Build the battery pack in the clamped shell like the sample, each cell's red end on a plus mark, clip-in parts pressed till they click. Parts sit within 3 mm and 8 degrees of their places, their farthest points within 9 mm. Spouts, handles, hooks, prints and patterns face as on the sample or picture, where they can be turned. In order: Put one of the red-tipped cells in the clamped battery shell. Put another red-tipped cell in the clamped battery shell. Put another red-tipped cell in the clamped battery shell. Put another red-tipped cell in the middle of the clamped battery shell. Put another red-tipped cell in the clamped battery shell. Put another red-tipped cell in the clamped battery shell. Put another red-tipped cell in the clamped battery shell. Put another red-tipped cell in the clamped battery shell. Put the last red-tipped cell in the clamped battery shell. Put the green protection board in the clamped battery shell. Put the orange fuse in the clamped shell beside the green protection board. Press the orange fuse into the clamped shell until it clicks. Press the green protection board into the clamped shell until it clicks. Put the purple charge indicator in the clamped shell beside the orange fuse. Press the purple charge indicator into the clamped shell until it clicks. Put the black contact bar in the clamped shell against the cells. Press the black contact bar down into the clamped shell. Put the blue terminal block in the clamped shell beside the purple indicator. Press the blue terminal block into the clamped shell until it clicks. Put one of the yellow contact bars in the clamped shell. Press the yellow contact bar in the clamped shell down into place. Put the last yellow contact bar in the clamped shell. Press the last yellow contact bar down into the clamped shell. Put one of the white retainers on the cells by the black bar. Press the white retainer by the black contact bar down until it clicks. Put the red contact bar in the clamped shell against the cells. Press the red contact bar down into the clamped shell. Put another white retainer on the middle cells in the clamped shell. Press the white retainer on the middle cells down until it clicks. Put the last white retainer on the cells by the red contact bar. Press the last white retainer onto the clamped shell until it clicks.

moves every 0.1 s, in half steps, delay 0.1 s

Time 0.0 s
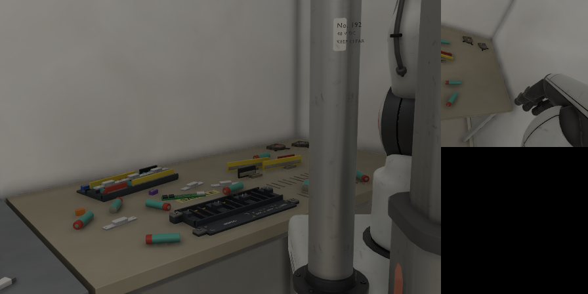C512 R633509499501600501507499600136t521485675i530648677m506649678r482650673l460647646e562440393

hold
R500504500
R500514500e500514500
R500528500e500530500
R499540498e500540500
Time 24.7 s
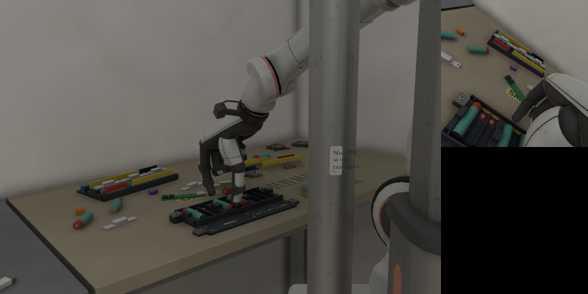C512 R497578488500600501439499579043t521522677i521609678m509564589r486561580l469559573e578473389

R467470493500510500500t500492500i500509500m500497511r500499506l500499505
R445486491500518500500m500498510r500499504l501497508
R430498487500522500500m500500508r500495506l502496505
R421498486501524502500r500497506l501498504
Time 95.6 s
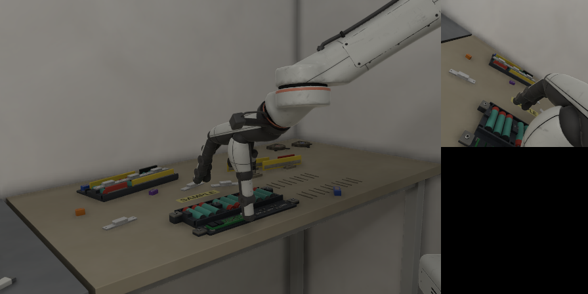C512 R496572466483597517445476580136t521484675i533647677m509649678r486557594l470555584e622474425

B461542500
R502498499 B459545500
B459546501
B461543501
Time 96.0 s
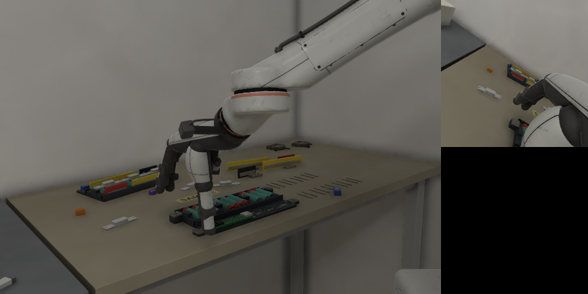C512 R476572450484597517445476580136t521484675i533647677m509649678r486557594l470555584e603474410

B465539500
B471532500
B478524500
B486515500
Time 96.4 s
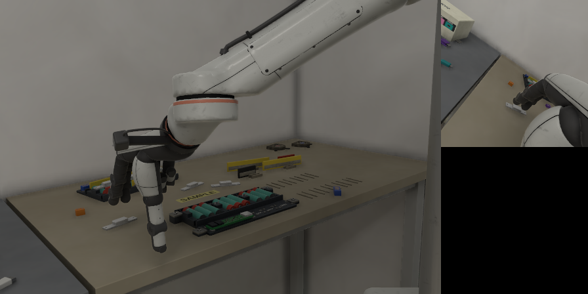C512 R458572435484597518445476580136t521484675i534647677m509649678r486557594l470555584e584474395

hold
hold
hold
hold
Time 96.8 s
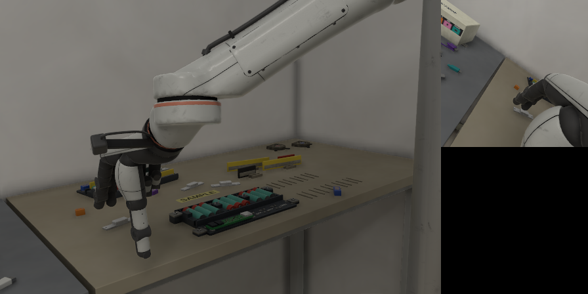C512 R454572432484597518445476580136t521484675i534647677m509649678r486557594l470555584e580474392

hold
hold
hold
R498496507t500508502i500496501m500496500
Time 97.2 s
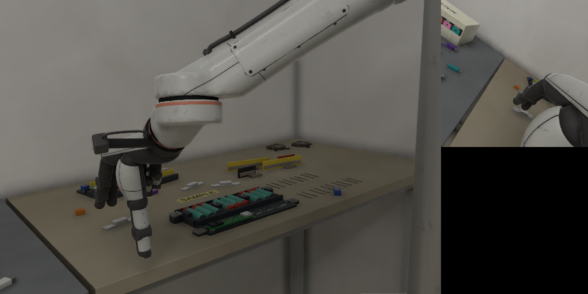C512 R454572432484597517445476580136t521484675i534647677m509649678r486557594l470555584e580474392

R490494517498500499500t500513502i500491501m500491500
R476496538497502497500t500515501i500490500m500488500
R460496562494502495500t500511500i500493499m500488500
R448496578492502494500t500509499i500493499m500488500
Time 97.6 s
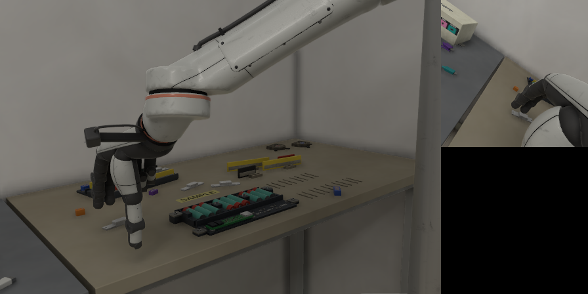C512 R450572438486598516445479581117t521499677i533636679m509639678r486557594l470555584e577474393

R440496588492504494500t500511500i500490500m500488500
R438496593494504495500t500512500i500489500m500488500
R438496595494504495500t500512500i500489500m500488500
R438496593494504495500t500510500i500489500m500488500
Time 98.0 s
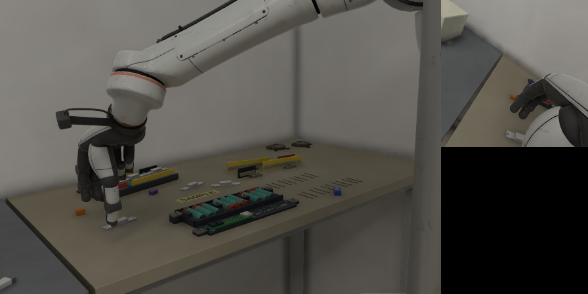C512 R437572457492599510446488583090t521512677i533624678m509623678r486557594l470555584e562479400

R437498591494504495500t500509500i500489500m500488500
R440496588495504497500t500509500i500489500m500488500
R445496583495504497500t500509500i500488500m500488500
R450500577495504497500t500509500i500488500m500488500
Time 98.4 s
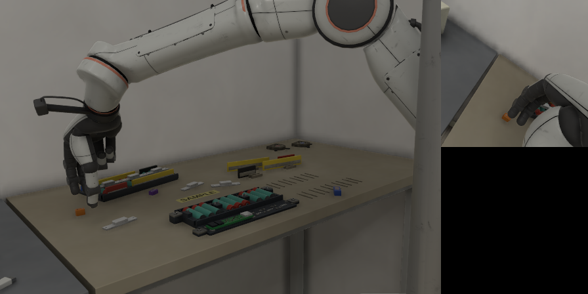C512 R424571477497600504448495585063t521524677i533609678m509607678r486557594l470555584e545491410

R454508570495502497500t500509500i500487500m500488500
R466522549498502499500t500510500i500494500m500494500
R483538526t500508500i500494500m500496500
R494536508t500502499i500497499m500497499r500500499
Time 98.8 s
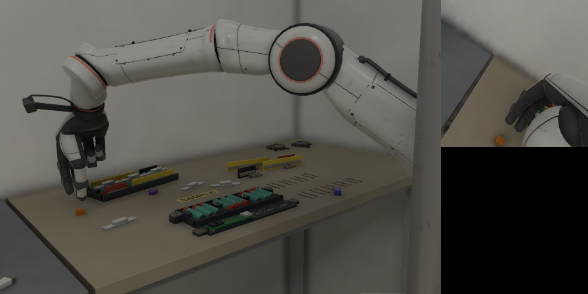C512 R416575490501600500449501586038t521536677i533597678m509595678r486557594l470555584e532507420

R500522500t500499500i500498500m500499500r499500500
R502508499t500501500i500499500m500499500
R501502498501500502500t500506499i500497499m500498499r500500498l500500498
Rt500501500i500499500m500500499r500500499l501500500
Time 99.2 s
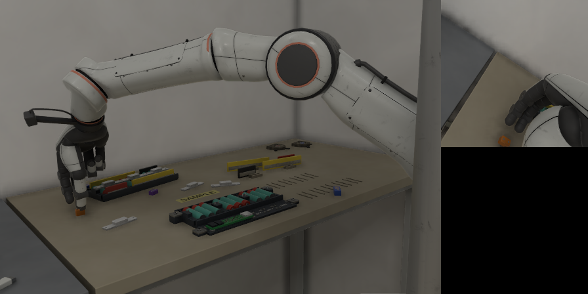C512 R415580490500600500449500586034t521538677i533594678m509593678r485557593l470555584e531509421

R502498499t500501500m500501500r500500501
Rt500499501m500501501
R504504499t500504500i500495500m500497501r500500501l500500501
R504510499500498500500t500505500m500496500
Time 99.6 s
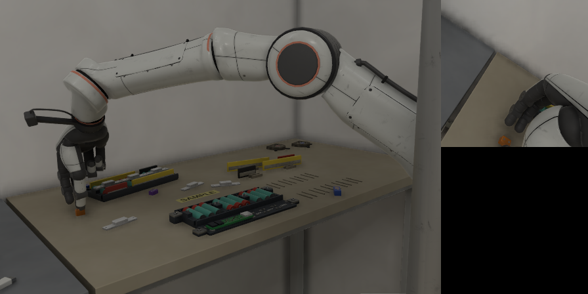C512 R415580490499600500449499586032t521540677i533593678m509593678r486557594l470555584e531508421

R504514501t500505500i500494500m500495500
R504516501t500504500i500495500m500495500
R504514499t500504500i500495500m500495500
R504510499t500504500i500494500m500495500
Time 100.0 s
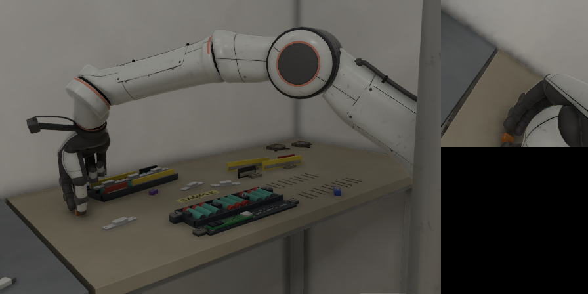C512 R416584491500600500448500586019t522546677i533585678m509586678r486557594l470555585e531508421

R502504499t500504500i500494500m500495500
Rt500504500i500494500m500495500
Rt500505500i500494500m500495500
Rt500502499i500498499m500499499
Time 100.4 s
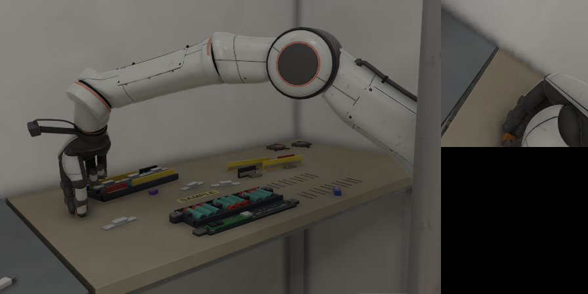C512 R416585491499600500449500586009t522549677i534579679m509581678r486557594l470555585e531508421

Rt500504498i500498498m500499498r500500498l500500498
Rr500500496l501500496
R502494499m500499500r500500496
R502484499i499498500r500500496l501501497
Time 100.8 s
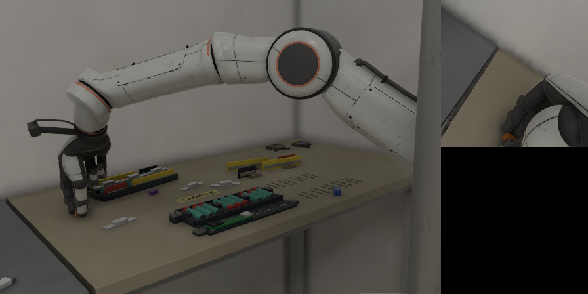C512 R416585491500600500449500586009t522550676i534578678m509581677r486557591l470555582e531508421

R502466499
R502446499m500498499r500501497l500501498
R510444497
R520454496
